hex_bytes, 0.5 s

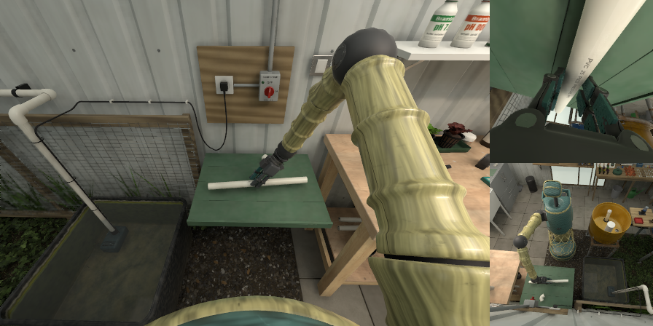R 54 712 675, -57 82 -6, 9 -1 -100, 33. Base. Head -9 41. Camera 1497, 0 66 75, 100 0 0

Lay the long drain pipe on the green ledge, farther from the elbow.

5E78D8881AA9818BC9CE7800800800800800
